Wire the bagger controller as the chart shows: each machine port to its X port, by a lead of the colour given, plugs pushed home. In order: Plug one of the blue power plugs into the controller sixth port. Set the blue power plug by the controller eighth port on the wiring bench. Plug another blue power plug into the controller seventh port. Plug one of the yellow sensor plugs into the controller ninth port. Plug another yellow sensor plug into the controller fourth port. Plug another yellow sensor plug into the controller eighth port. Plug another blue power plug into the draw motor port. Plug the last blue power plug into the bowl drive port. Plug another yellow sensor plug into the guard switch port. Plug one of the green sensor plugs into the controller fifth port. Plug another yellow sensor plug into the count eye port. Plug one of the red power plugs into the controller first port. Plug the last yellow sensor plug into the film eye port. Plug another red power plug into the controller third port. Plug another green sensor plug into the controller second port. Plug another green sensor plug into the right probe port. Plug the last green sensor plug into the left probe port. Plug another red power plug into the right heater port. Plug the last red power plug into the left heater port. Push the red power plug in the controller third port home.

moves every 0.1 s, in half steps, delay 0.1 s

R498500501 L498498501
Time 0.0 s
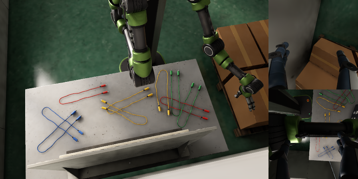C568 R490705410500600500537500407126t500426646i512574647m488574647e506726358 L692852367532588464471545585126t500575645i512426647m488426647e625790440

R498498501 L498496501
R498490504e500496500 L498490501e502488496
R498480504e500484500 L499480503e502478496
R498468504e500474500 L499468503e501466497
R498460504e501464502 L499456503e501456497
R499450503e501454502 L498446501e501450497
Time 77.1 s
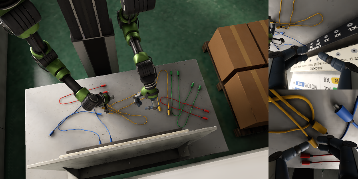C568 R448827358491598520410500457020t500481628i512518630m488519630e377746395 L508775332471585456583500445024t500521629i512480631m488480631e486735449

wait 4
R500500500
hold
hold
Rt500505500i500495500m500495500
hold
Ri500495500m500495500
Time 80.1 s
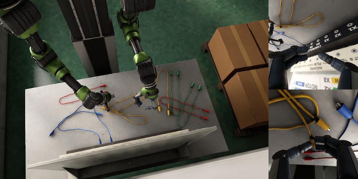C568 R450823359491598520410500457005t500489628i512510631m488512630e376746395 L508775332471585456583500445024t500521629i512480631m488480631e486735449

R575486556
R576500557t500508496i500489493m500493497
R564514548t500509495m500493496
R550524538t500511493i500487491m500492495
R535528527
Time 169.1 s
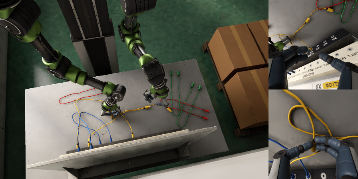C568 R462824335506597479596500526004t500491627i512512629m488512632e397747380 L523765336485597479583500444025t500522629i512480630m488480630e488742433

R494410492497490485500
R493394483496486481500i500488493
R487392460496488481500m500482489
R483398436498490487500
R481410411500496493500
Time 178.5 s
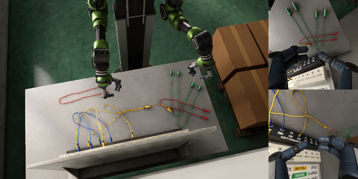C568 R471775353544584470556500583024t500479630i512520630m488520631e447734470 L584765374486597479583500444025t500522629i512480630m488480630e550742472

R527510518500506500500 L526500506500480500500
R532514522503510501500 L536498507500468500500
R529512521501514502500 L539498507500460500500
R528510520501520502500 L542498508500456500500
R530510518501524502500 L544500508500456500500
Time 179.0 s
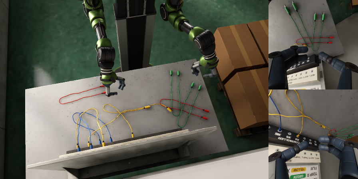C568 R476777356542585468560500580024t500479630i512520630m488520631e437733470 L590765376488596476590500457025t500522629i512480630m488480630e549743470

R531510517501528502500 L544500508500460500500
R531510517501532502500 L542498508502466499500
R531510517501538502500 L528498505502478499500
R532508519501542502500
R532508519501546502500
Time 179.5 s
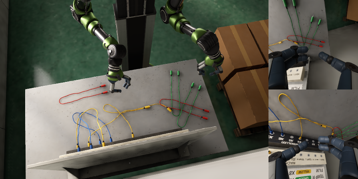C568 R482779360534586461575500566024t500479630i512520630m488520631e421734460 L598765377495596474598501483025t500522629i512480630m488480630e550744467

R534510521502548503500 L501500502500498500500
R535510522504548502500
R537512523504546499500
R539512524500538490500
R538514527497530478500
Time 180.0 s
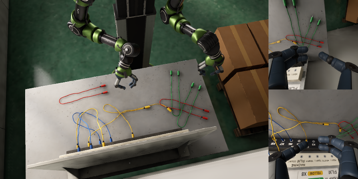C568 R488782364519586453593501538024t500479630i512520630m488520631e421740441 L599765377496597474599501485025t500522629i512480630m488480630e550744466

R536516528495528472500
R536516528497528468500
R534514525500526464500
R532514522502524460500
R529512521503524459500 L500500500
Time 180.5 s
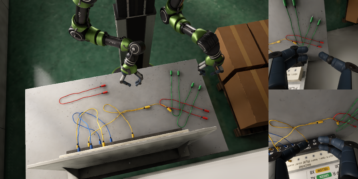C568 R496785369524581446597483517024t500479630i512520630m488520631e421741435 L599765377496597474599501485025t500522629i512480630m488480630e550744466

R528512520506528462500
R526510521510532469500
R527508518514536474500
R526508516516536474500
R523508516515536473500
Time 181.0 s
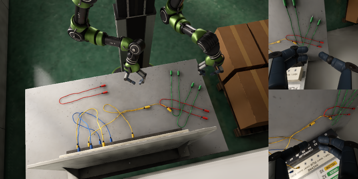C568 R503787373532576443591459496024t500479630i512520630m488520631e421741434 L599765377495597474599501485025t500522629i512480630m488480630e550744466

R522508514514536471500
R520508515516536470500
R520508515517536471500
R520508515518536473500
R519506514517538476500
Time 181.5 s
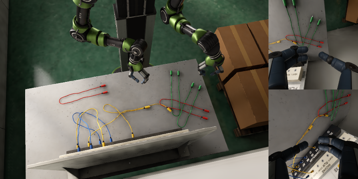C568 R507789376532576443576444468024t500479630i512520630m488520631e423742434 L599765377495597474599501485025t500522629i512480630m488480630e550744466

R521506512519538478500
R521506512520538479500
R521506512522538480500
R521506512522540483500
R520504511523540484500
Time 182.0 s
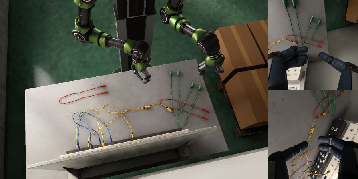C568 R512790378529578445554439442024t500479630i512520630m488520631e426743434 L599765377495597474599501485025t500522629i512480630m488480630e550744466

R520504511524540486500
R521506512526540489500
R521506512526540492500
R521506512527540494500
R521506512527540496500
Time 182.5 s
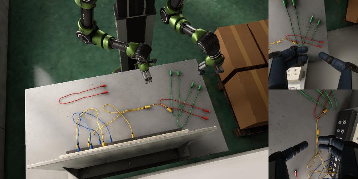C568 R516792381521585452528447420024t500479630i512520630m488520631e432745432 L599765377495597474599501485025t500522629i512480630m488480630e550744466

R522506511528540498500
R523506513530540501500
R526506514530538501500
R526508514531538506500
R526508514530538508500
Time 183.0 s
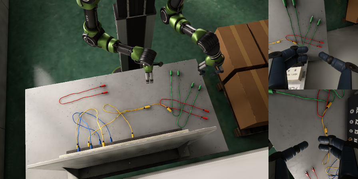C568 R520793383510593465502465406024t500479630i512520630m488520631e441746429 L599765377495597474599501485025t500522629i512480630m488480630e550744466

R527508515531536510500
R530508516530536511500
R531510517529536514500
R532510519529534517500
R535512520529532521500
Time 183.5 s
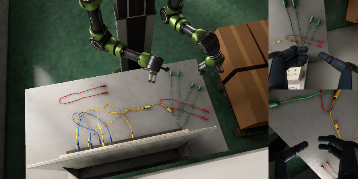C568 R526796387496599485478485404024t500479630i512520630m488520631e451747423 L599765377495597474599501485025t500522629i512480630m488480630e550744466

R538512520529530524500
R539514522529528528500
R540514523526526528500
R539512522519532521500
R537512523511538512500
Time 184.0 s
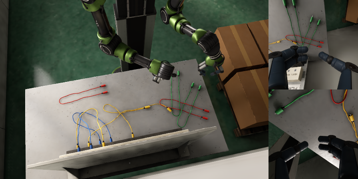C568 R534798391477597508459498409024t500479630i512520630m488520631e465746415 L599765377495597474599501485025t500522629i512480630m488480630e550744466

R532512522504544502500
R530512523499546498500
R527510522498548497500
R529510521497550495500
R529512521497550495500
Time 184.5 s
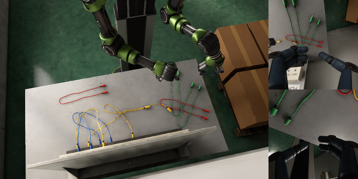C568 R541801396477595519433499425024t500479630i512520630m488520631e467746414 L599765377495597474599501485025t500522629i512480630m488480630e550744466

R529512521497550495500
R529512521497548495500
R529510521495548496500
R529512521496548498500
R530510523496548498500
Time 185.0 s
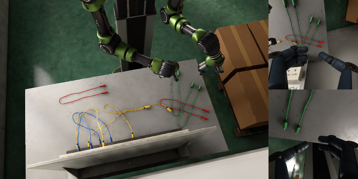C568 R548804400487596524412499453024t500479630i512520630m488520631e462747417 L599765377495597474599501485025t500522629i512480630m488480630e550744466

R532510522495550496500
R534512525495550496500
R539520529496548498500
R543526531496544498500
R540536531496534498500
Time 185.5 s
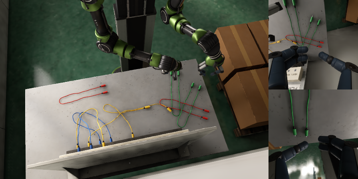C568 R555806405496597524401499487024t500479630i512520630m488520631e459747420 L599765377495597474599501485025t500522629i512480630m488480630e550744466

R533540523496522498500
R520530515
hold
R502506503
hold
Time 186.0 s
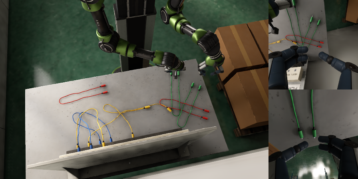C568 R562813409500598522400500503024t500479630i512520630m488520631e461747420 L599765377495597474599501485025t500522629i512480630m488480630e550744466

R498500501
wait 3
L496498501
R497498499
hold
hold
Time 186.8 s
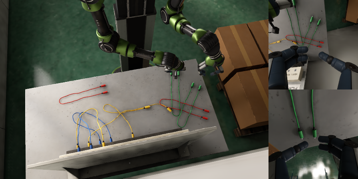C568 R562813409501598522400500503024t500479630i512520630m488520631e461747420 L599765377495597474599501485025t500522629i512480630m488480630e550744466

R498500501
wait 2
R494520502500502500500
R489542502
R488558503
R489558502502500499500
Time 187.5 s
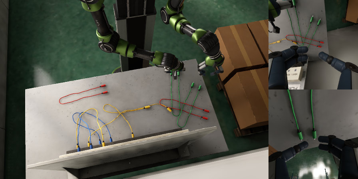C568 R561816409501598522400500504024t500479630i512520630m488520631e461747420 L599765377495597474599501485025t500522629i512480630m488480630e550744466

R493550500
R496540501
R497530502500500500500
R498522501
R498514501
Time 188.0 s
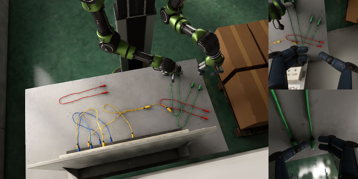C568 R560826409501597523400500504024t500479630i512520630m488520631e462747419 L599765377495597474599501485025t500522629i512480630m488480630e550744466

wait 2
Ri500500501
hold
Rt500499500
Rt500505500i500496501m500494499
hold
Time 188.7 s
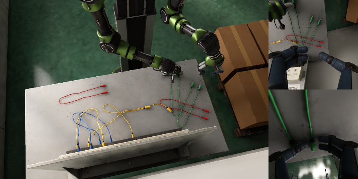C568 R560828409501597523400500504023t500479629i512520630m488520631e463747419 L599765377495597474599501485025t500522629i512480630m488480630e550744466

Ri500496501m500495500
Rt500504500i500496501m500495500
Rt500504500i500496501m500495500
Rt500504500i500496501m500495500
Rt500499501i500496501m500501500
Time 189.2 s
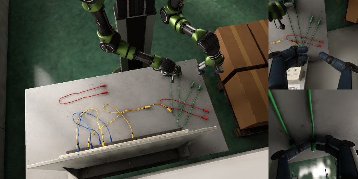C568 R560828409501597523400500504009t500486629i512513630m488512631e463747419 L599765377495597474599501485025t500522629i512480630m488480630e550744466

Rt500499500i500501501m500499499
Rt500504498i500499500m500496498
Rt500508496i500497499m500493497
Rt500510494i500495497m500492496
Ri500494497m500492496
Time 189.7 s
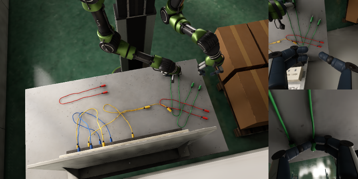C568 R560828409501597523400500504007t500488628i512511629m488511631e463747419 L599765377495597474599501485025t500522629i512480630m488480630e550744466

hold
hold
hold
hold
hold
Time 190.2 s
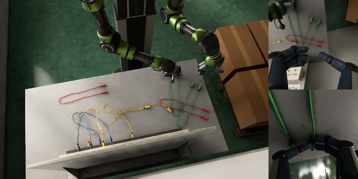C568 R560828409501597523400500504006t500489627i512511629m488511631e463747419 L599765377495597474599501485025t500522629i512480630m488480630e550744466

hold
hold
hold
R498486501t500510494i500493497m500490495
R498468501t500515489i500488494m500485491
R498442501500498500500t500516489i500487493
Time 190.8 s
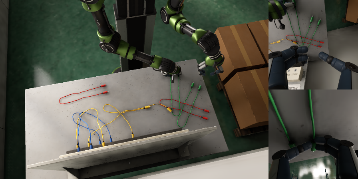C568 R560828409501597523400500504005t500489627i512511629m488511631e463747419 L599765377495597474599501485025t500522629i512480630m488480630e550744466

R498424501500494500500
R496404498500482500500t500513491i500488493
R493392497500472500500t500510494i500491495m500488493
R494392495500460500500t500511493i500489494m500487492
R493402493500454500500t500513492i500488494m500485492
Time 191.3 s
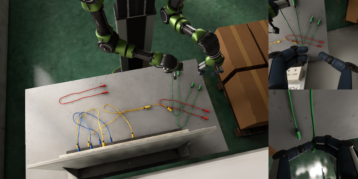C568 R560812409499597523400500496004t500490626i512511629m488511631e460747420 L599765377495597474599501485025t500522629i512480630m488480630e550744466

R490414490500452500500t500515490i500487492m500484490
R488422489500450500500
R481426484500450500500
R475432478500450500500
R464448469500450500500
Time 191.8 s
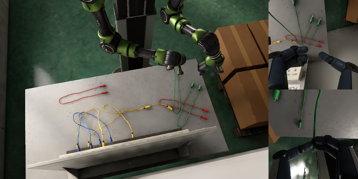C568 R558794406492598521407501463004t500491626i512511630m488511631e464747418 L599765377495597474599501485025t500522629i512480630m488480630e550744466

R457466459500452500500
R450482452500452500500
R446492450500452500500
R445498448500450500500t500513491i500488493m500485491
R445500448500452500500t500514491i500487493
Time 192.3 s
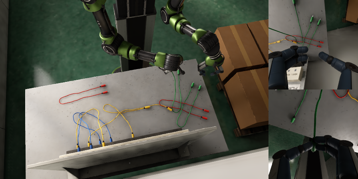C568 R549787398487598517426501433004t500491626i512511630m488511631e467746415 L599765377495597474599501485025t500522629i512480630m488480630e550744466

R441498446493458493500t500515490i500486492m500484490
R437498444487464485500t500513492i500488493m500485491
R434498443481472476500t500510494i500490495m500488493
R434500446475476471500t500511493i500489494m500487492
R435500448471478472500i500490494
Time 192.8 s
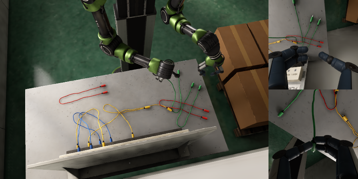C568 R537786386490599507448501414004t500490626i512511630m488511631e463747415 L599765377495597474599501485025t500522629i512480630m488480630e550744466

R439500450466476475500i500489494
R443498452464474479500t500513492i500488493m500485491
R448498456463472484500t500515490i500486492m500484490
R450500459463472489500t500514491i500487493m500485491
R454500461461470493500t500512493i500489494m500486492
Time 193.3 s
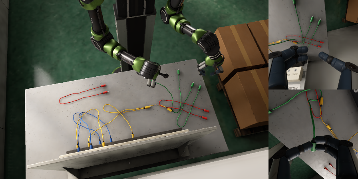C568 R525787374509598484464489408004t500491626i512511630m488511631e451747423 L599765377495597474599501485025t500522629i512480630m488480630e550744466

R456500465462468497500t500510495i500491495m500488493
R460500467463468499500
R461500468463466503500t500510494
R464500472465466505500
R465500473467466508500
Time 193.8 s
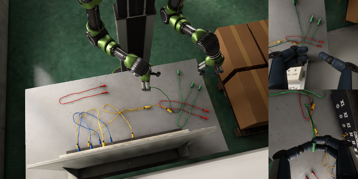C568 R516787366519591462484465408004t500490627i512511630m488511631e444747431 L599765377495597474599501485025t500522629i512480630m488480630e550744466

R466500472468464510500
R469500473470464513500t500508496i500492496m500489494
R469500473470464516500t500506497i500494497m500492495
R470500474472464516500t500504499i500496498m500494497
R470500474475462520500t500501501i500498499m500496498
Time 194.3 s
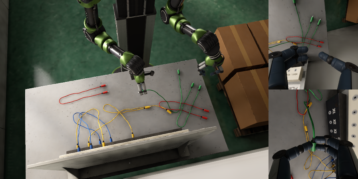C568 R510787359524582448511445417004t500490627i512511631m488511632e440746435 L599765377495597474599501485025t500522629i512480630m488480630e550744466

R470500474476462521500
R470500474478462525500t500503499m500495497
R470500474481464525500t500503499i500498499m500497499
R470500474485464527500i500497499m500497499
R475500478488470525500t500503502i500496501m500497501
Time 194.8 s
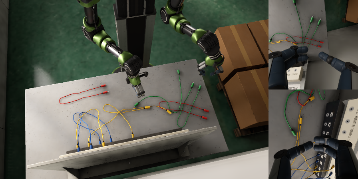C568 R504787353527577442540436434000t500492628i512509630m488507629e438745437 L598765377495597474599501485025t500522629i512480630m488480630e550744466

R485500486492480517500
Rt500500501i500499501m500501501
Rt500507495i500494497m500494497
Rt500514489i500489493m500488493
Rt500516487i500487491m500485491
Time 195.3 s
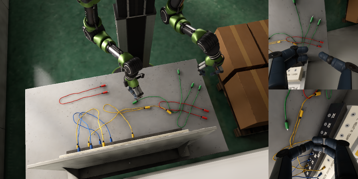C568 R501787350527577442556439445000t500495628i512505630m488505630e439745437 L599765377495597474599501485025t500522629i512480630m488480630e550744466

Rt500510493i500492495m500490495 B500499500
Rt500503499i500497499m500497499 B502492500
Rt500499501i500500501m500500501 B505480500
Rt500497502i500502502m500502501 B508468500
Rt500497502m500503501 B511457500
